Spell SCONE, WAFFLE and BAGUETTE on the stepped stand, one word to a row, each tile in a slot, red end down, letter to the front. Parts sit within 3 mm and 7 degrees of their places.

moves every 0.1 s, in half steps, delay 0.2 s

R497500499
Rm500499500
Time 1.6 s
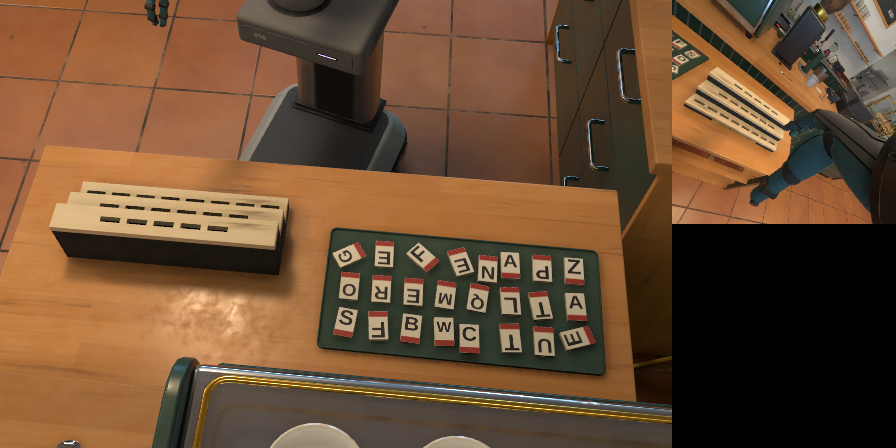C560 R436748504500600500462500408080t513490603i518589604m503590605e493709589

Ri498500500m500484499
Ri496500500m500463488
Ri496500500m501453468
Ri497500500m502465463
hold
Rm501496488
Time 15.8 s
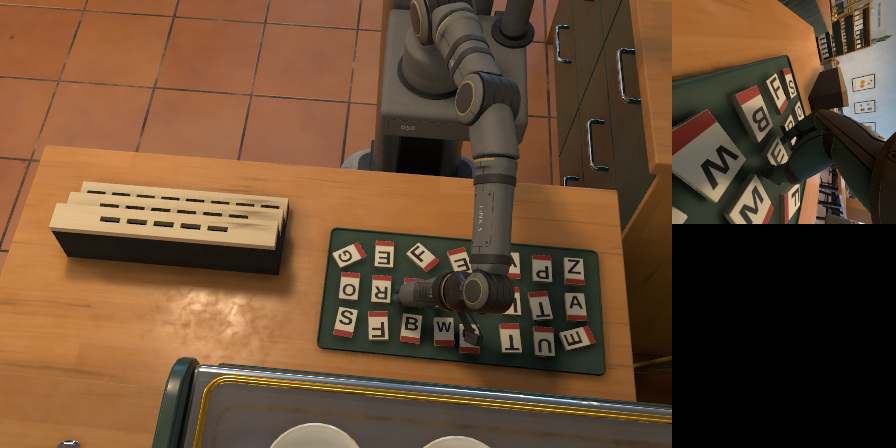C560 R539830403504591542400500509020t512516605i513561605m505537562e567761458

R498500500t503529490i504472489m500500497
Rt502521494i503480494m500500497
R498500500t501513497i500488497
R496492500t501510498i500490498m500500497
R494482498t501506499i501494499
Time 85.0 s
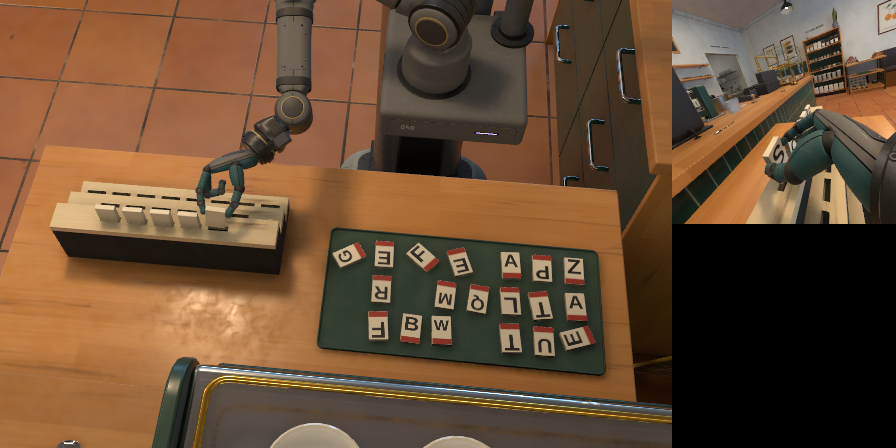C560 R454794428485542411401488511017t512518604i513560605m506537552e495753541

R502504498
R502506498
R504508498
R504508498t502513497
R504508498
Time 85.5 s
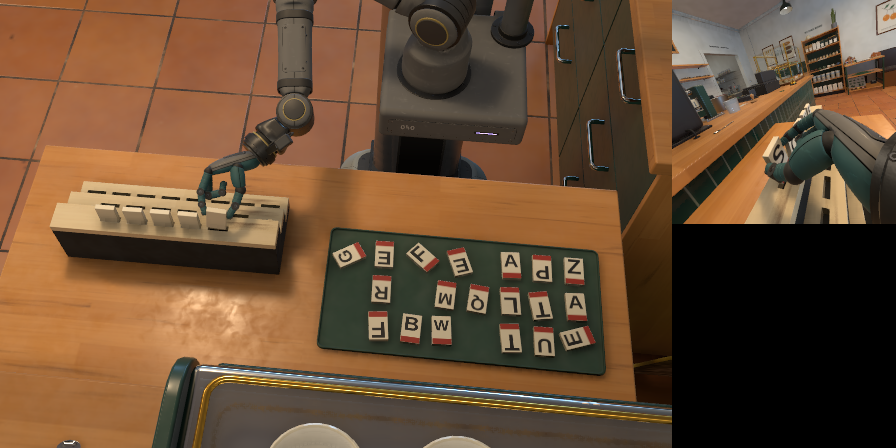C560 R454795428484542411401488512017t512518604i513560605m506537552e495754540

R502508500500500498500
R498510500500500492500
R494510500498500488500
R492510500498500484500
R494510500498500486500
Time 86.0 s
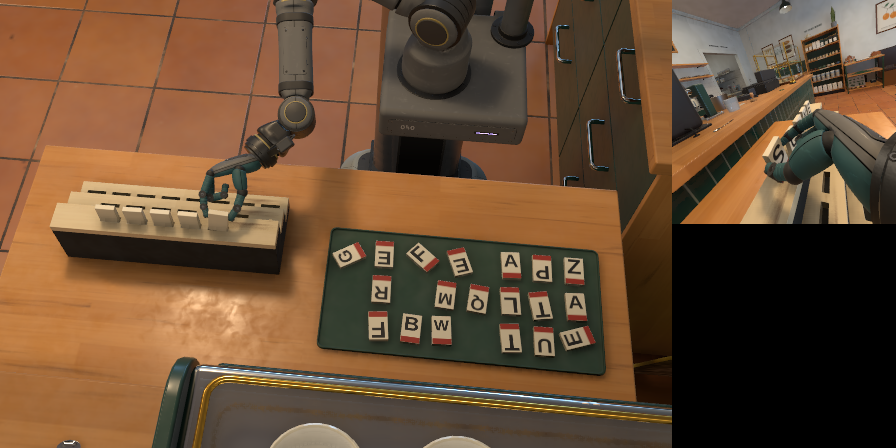C560 R455796428485542411401489512017t512518604i513560605m506537552e495755540

R494508500500500488500
R496508498
R498504498500500496500
hold
hold
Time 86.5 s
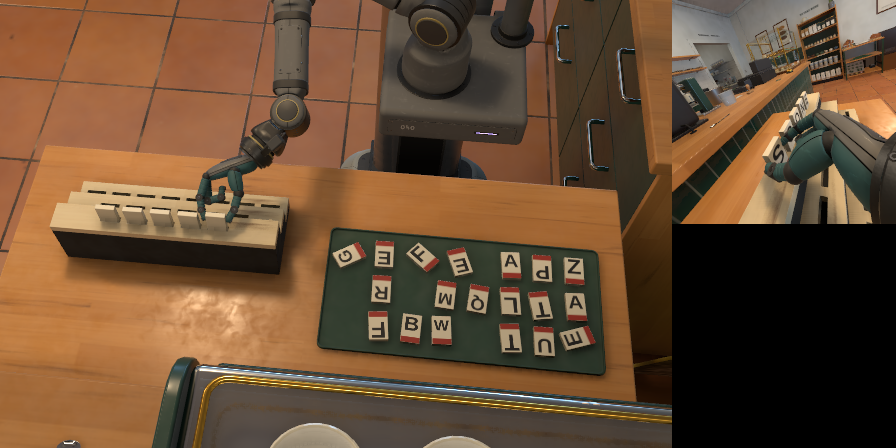C560 R453798428489543410401499512017t512518604i513560605m506537552e495754540

Rt502511498i501489498
Rt501505499i500495499
Rt500499500i500501500
hold
Rt499498500i500501500
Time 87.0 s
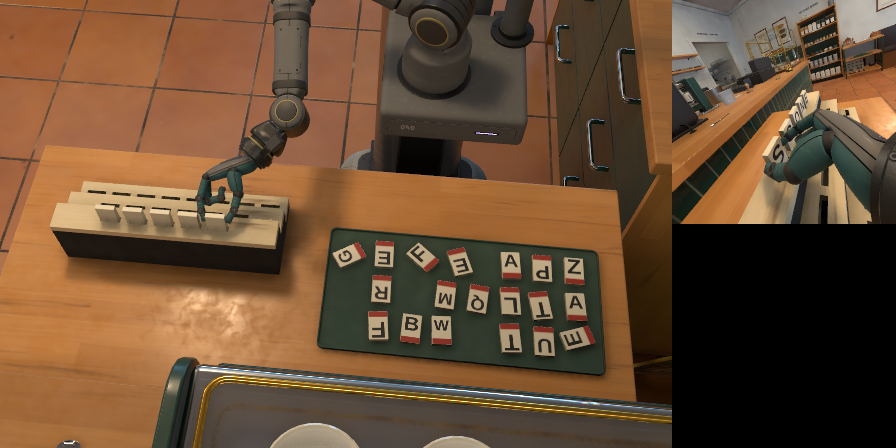C560 R453799428489542410401500512018t513518604i513560605m506537552e495755540

Rt499498500i500502500
Rt500498500i500502500
hold
hold
hold
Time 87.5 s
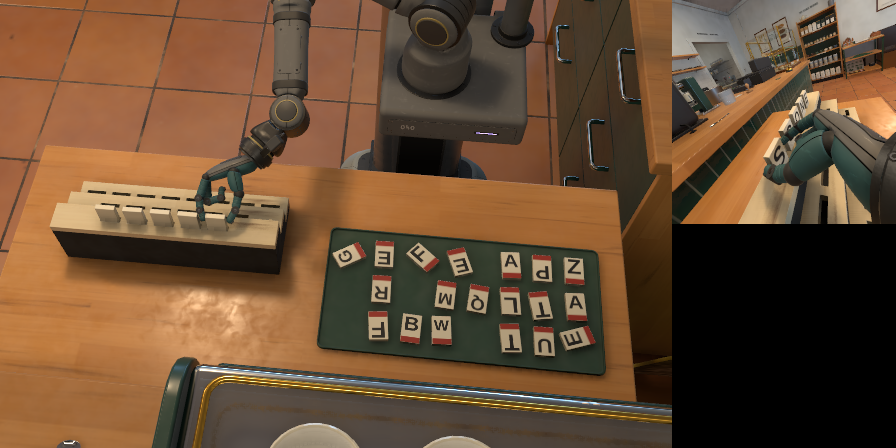C560 R453799428489542410401499512022t512515604i513563605m506537552e495755540

R500500500
R502500506
R504498514
R513492530506500500500m500500501
R525486543516498498500t500499500i500501500m500499505e531450529
R543484545530498495500m500499507
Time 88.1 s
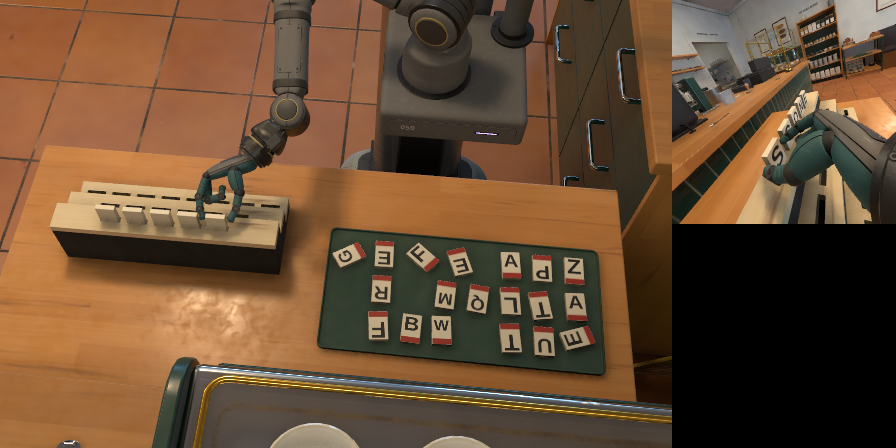C560 R453799429489542410401500512023t512515604i513564605m506537552e495754541

R563488534544498495500m500499506
R578496518554500495500m500500505
R588504504560500494500e578374424
R594508494564500492500e574398412
R602514485566498492500e560428410
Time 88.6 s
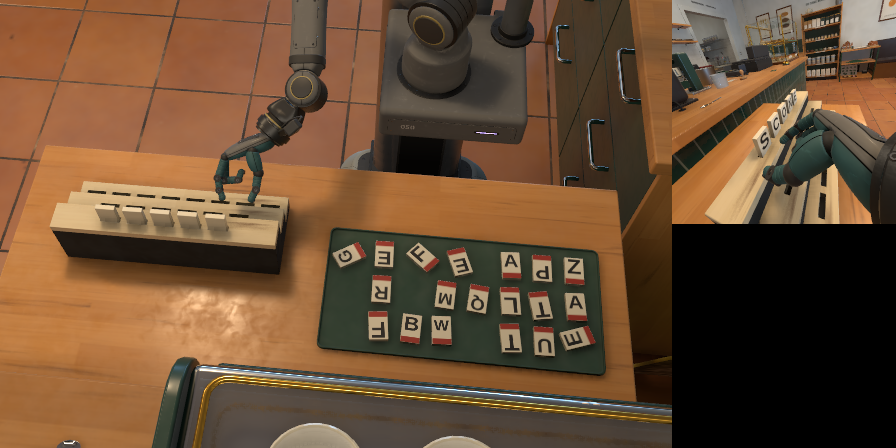C560 R462797437491559420401500511023t512514604i513564605m506536559e505735541

R609518477570498490500m500500501e538458405
R619524473574498490500e513486396
R625528469576500490500e493510380
R627532465578500490500e484532364
R625536463578498490500e486554350
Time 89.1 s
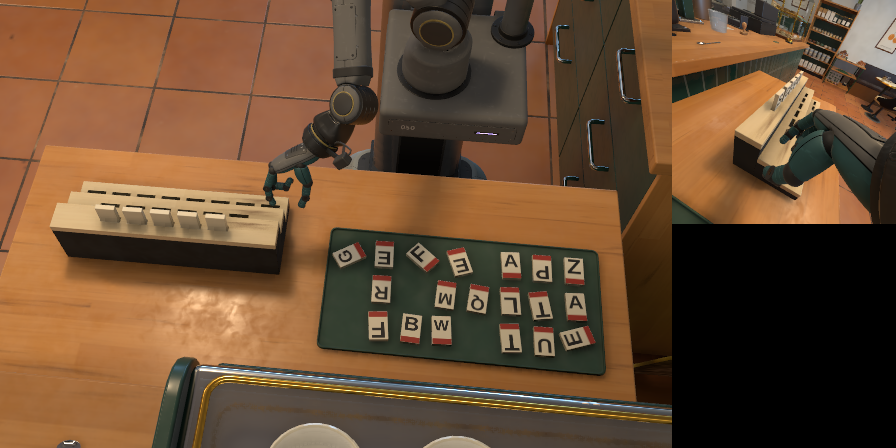C560 R486801436495592462400499510024t512514604i513565605m506536562e516720521

R621542459578498490500e500572340
R615546457578498492500e518590335
R609554457576498494500e546598339
R593560462566496494500e566590362
R571560468552498497500e575574394
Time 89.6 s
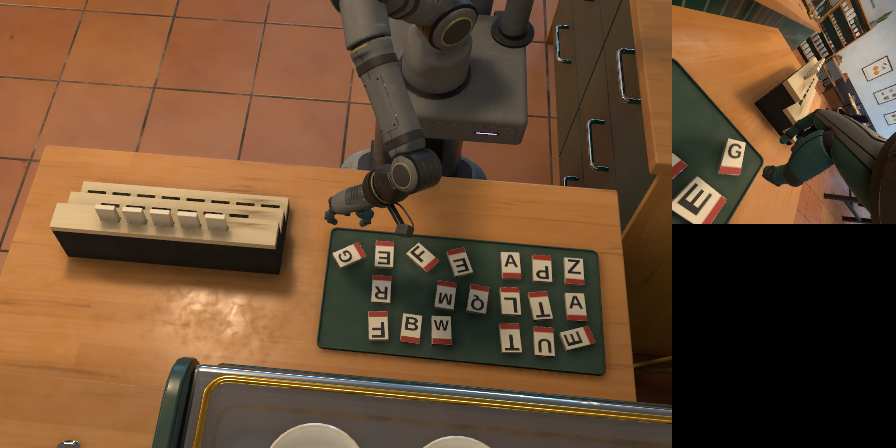C560 R512809429502598519400501509024t512514604i513565605m506536562e515732489

R543552479532498497500e562550430
R522540487e539530461
R508526494e518514484
R500512498500500500500
hold
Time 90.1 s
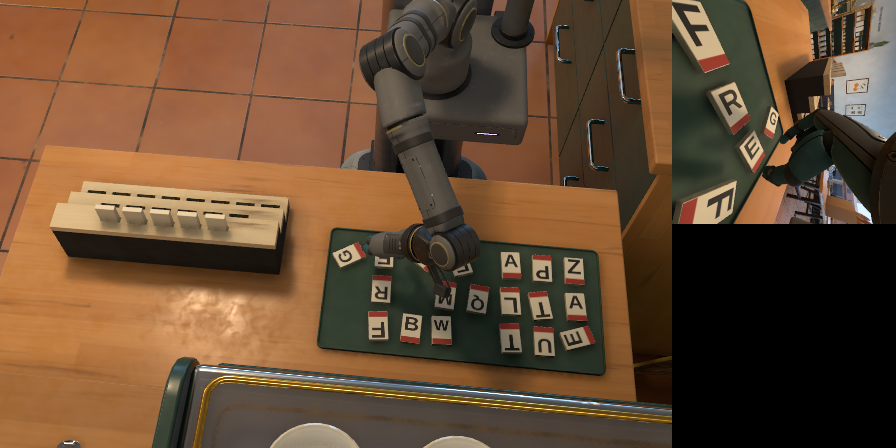C560 R527821424504585553400500508024t512514604i513565605m506536562e528747467

hold
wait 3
R498504498t501498500i500502500
R498512496
R496520494t500499500
R496526494
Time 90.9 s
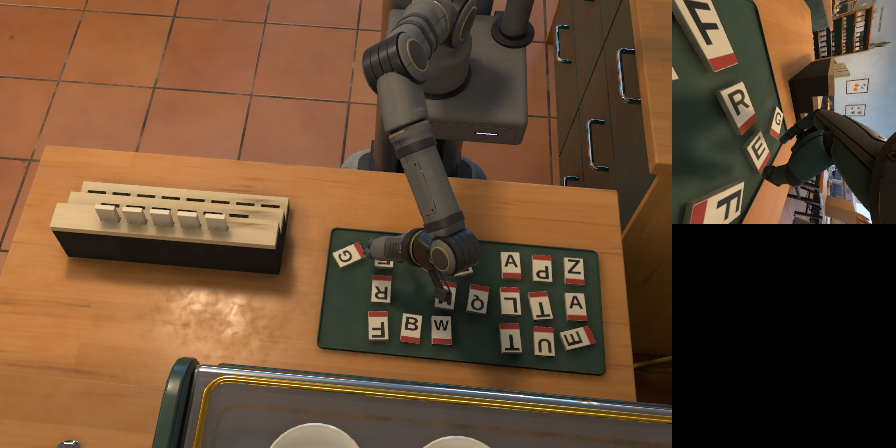C560 R527823424504585553400500508024t512514604i513565605m506536562e529748467

R496528494
R498526494
R500522496
R500516498
hold
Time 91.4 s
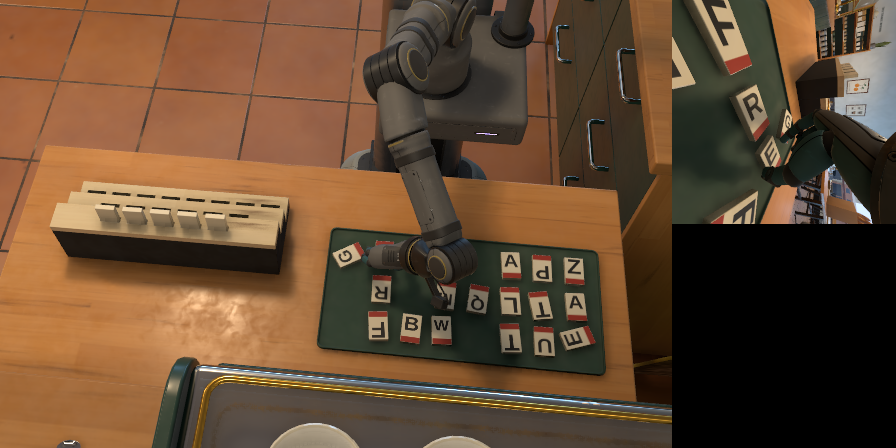C560 R526828423504585553400500508026t513513604i513566605m506536562e529752465

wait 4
R498500502
hold
hold
hold
Rt500503500i500497500
Rt500505500i500495500
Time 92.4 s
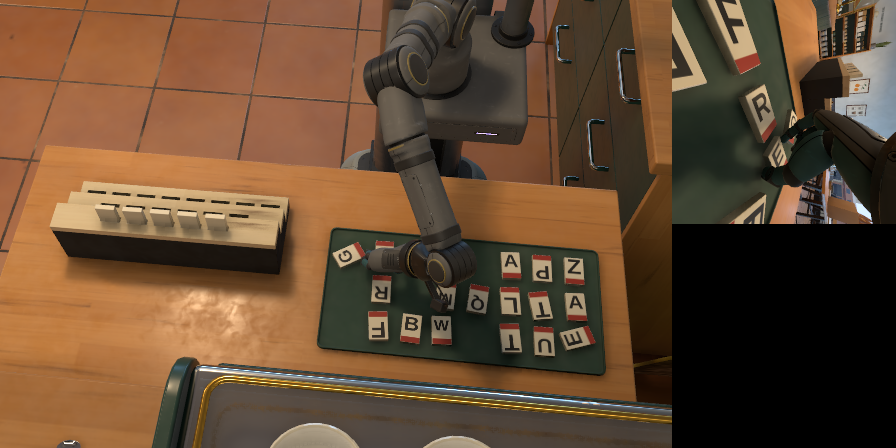C560 R526830422504585553400500508026t513513604i513566605m506536562e529753464

hold
Rt500504500i500495500
Rt500504500i500495500
Rt500501500i500498500
Rt501512498i502487497m500500499
Rt503525492i504474491m500500497
Rt503526492i504474491
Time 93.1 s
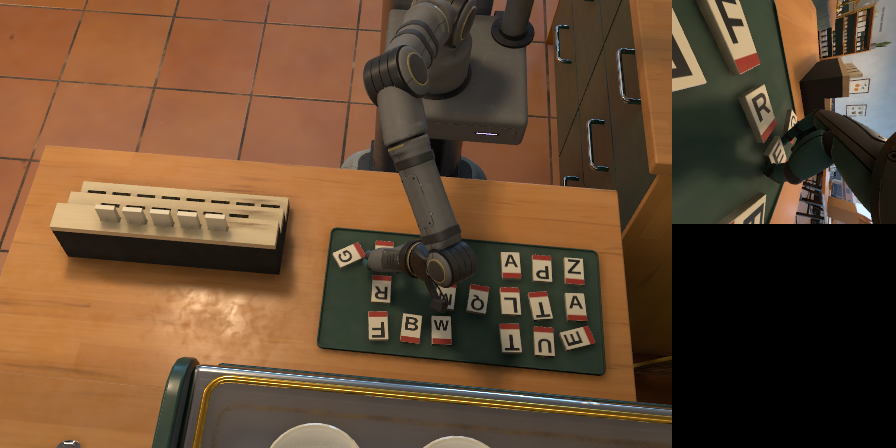C560 R526830423504585553400500508019t512517604i512561606m506536562e529753464

Rt502518495i502482495m500500497
Rt502520494i502479493m500500497
R500494500t502522493i502478492
R498484502498502500500t502518495i502482494m500500497
R492462508496506500500t502515496i501484495
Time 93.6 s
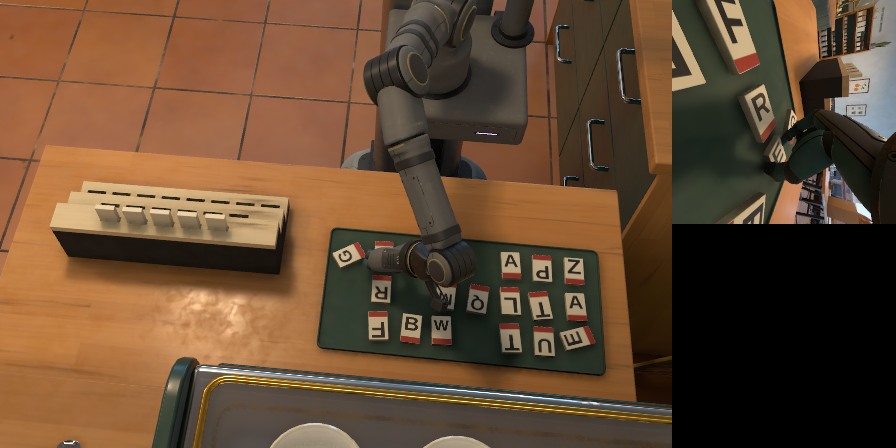C560 R526830422504585553400500508016t513519604i514560605m506536558e529753464

R482444516490512502500t501510498i500490498m500500497
R461428529478520505500i500490498
R437424540466526509500t501512497i501489497
R407426550456526513500i501488497m500501499
R389432553452526515500t501510498i501490498m500501499
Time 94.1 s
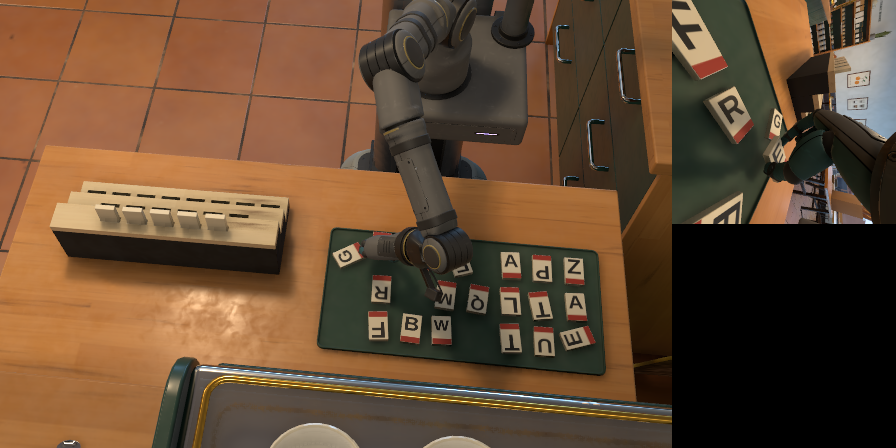C560 R525823424506587549401500512017t513518604i513560605m506536555e527745469

R373442553450520519500t501513497i501487497
R365448549451516521500
R359456548453512521500
R355460544453508521500t501512497i502488497e510452588
R353466540455504523500e510466576
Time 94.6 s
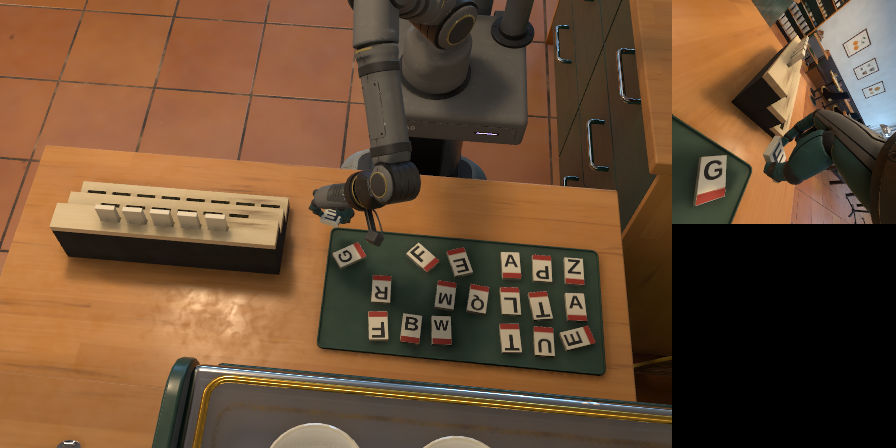C560 R500808434501599512405497532017t513518604i512560605m506537553e522725492

R351468536455502523500t501513497i502486497
R351472534455498523500t501517496i502483496
R351474530455494523500t501521494i503479494
R349480528457490523500t502524493i504477492
R349484524457488523500t502525492i504476491e461518531
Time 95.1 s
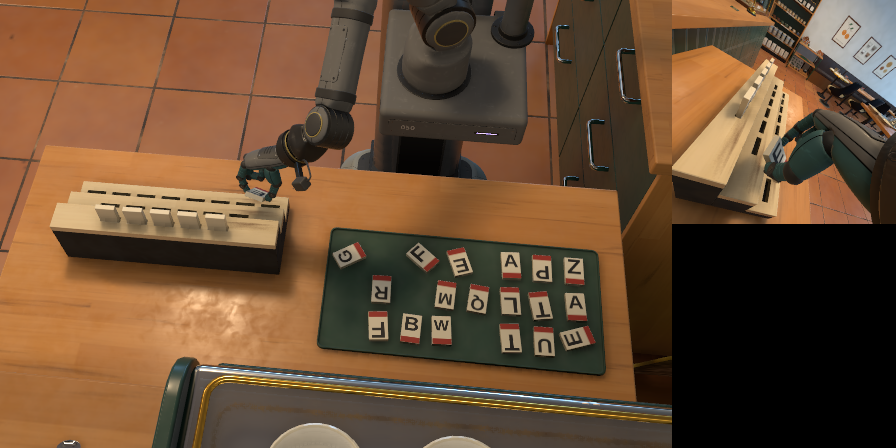C560 R467800442484596477407494537017t513518604i513560605m506537553e523717508

R352488520457486521500t503529490i503472489e445530531
R358494516456484519500t503528491i501473490e433542538
R370498513460482517500i501474490e425558544
R380504509462480515500t505526491e415578558
R382510503462476513500t509525491e406608574
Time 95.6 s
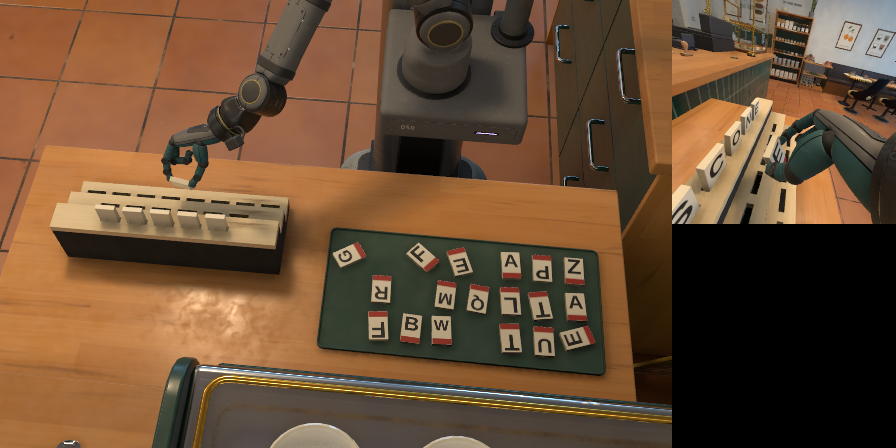C560 R434796446474580446406490532016t511519604i518558605m506537553e515721515

R382516499460474513500t513527490i488474488e402640581
R394524499464474511500t515529488i488471485
R414532500472478509500t516529488i491469484
R444536499482484506500t515528489i498472488
R468534497t508523493i499479493
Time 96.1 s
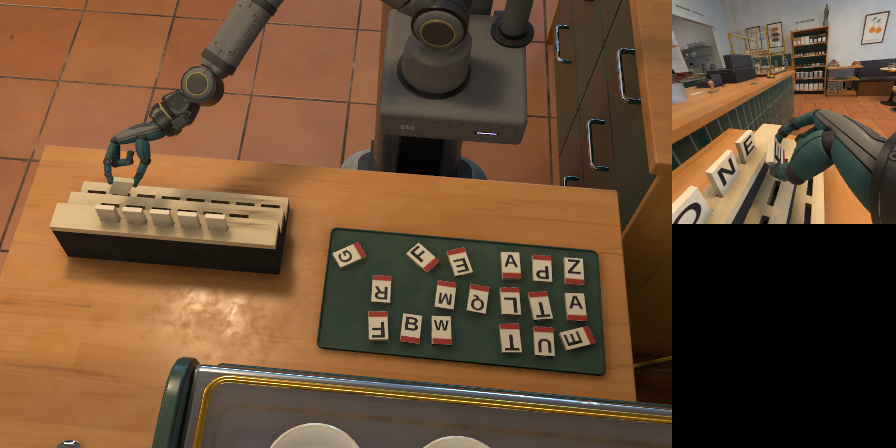C560 R409798446480560422402489517015t508520604i520558606m506537553e496744529

R488522496496496502500t499516496i500487497m500501499
Rt490507499i501494499
R500502498t488502500i501497500m500500501
Ri501496499m500499502
Rt496504499m500499503
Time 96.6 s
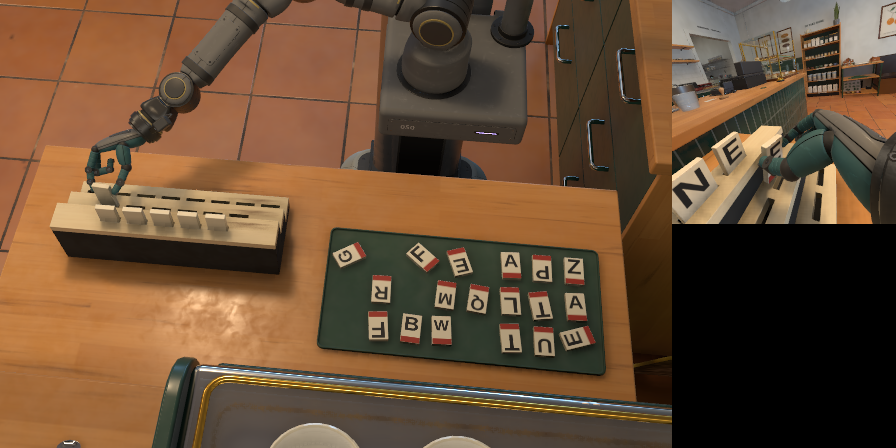C560 R401804446485553417401487510016t523519604i512559605m506538553e491760532

Rt500506499i501494499
Rt501508499i501493499
Rt502511498i502490498m500500499
hold
Rt501510498m500501498
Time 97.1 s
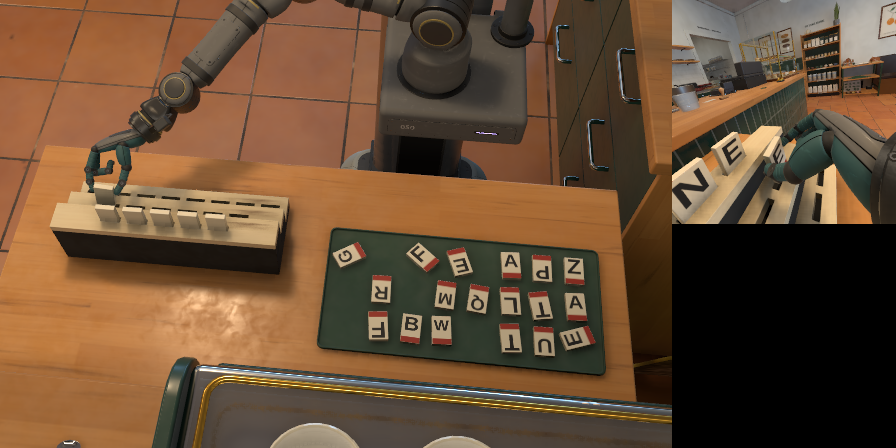C560 R401804446484553416401487510018t512518605i512560605m506537555e491760532

Ri501490498
hold
hold
R502500498
hold
hold
R502498498
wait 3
R502500498
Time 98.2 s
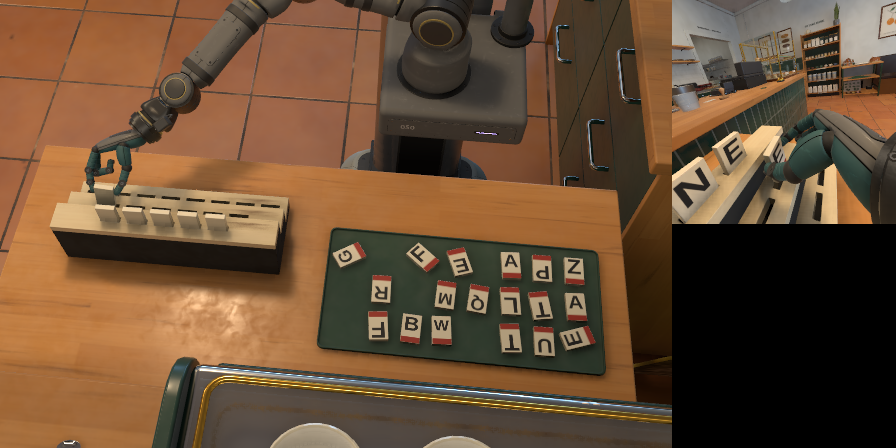C560 R401804446484553416401487510018t513518605i513560605m506538553e491760532

R502500498504502500500
R502502498
R502502498504502498500
R502506498504502498500
R504506498
R504506498
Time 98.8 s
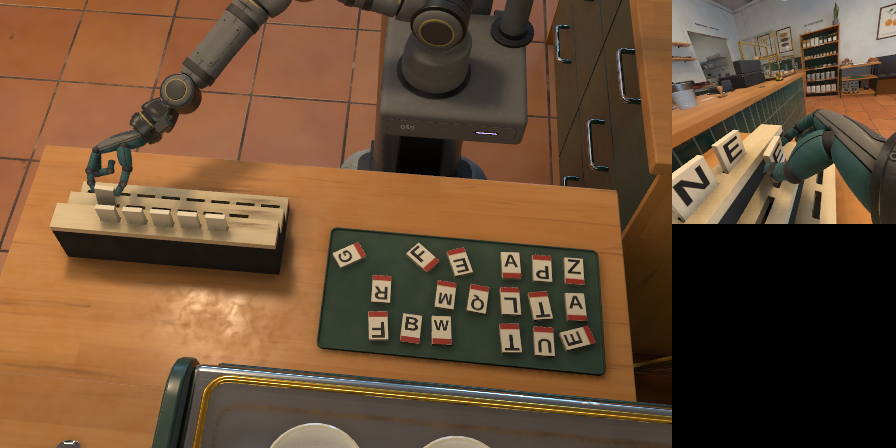C560 R402804446484554418401488511018t513518605i513560605m506538553e491758531

R504508498
R504508498
R502508498500500498500
R498510500500500492500
R496510500498500486500
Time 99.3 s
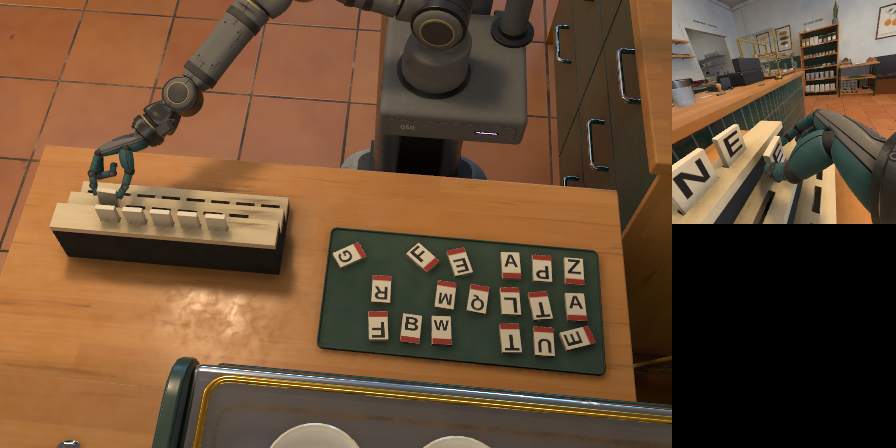C560 R402806446484555418401488512018t513518604i513560605m506538553e491758530

R494510498498500484500
R494508498498500486500
R496508498500500490500
R498504500500500494500
R500504500500500496500
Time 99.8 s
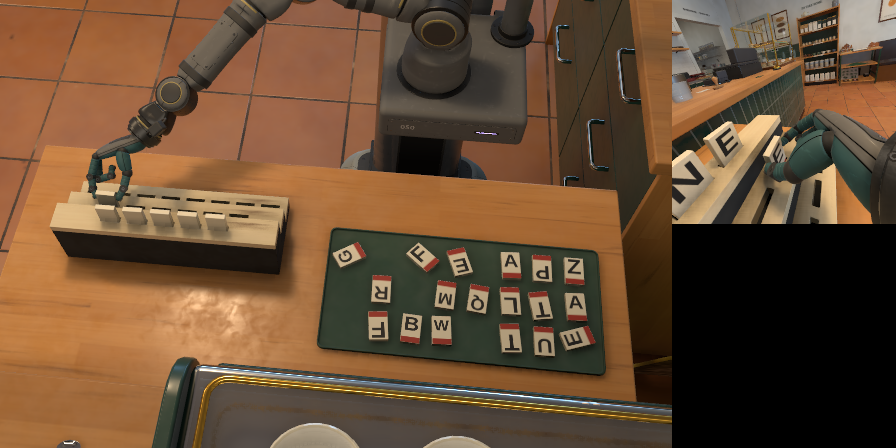C560 R401808446489555417401497512018t513518604i513560605m506538553e491757527

hold
hold
hold
Rt501508498i500492498
Rt500503500i500497500
Rt500499500i500501500
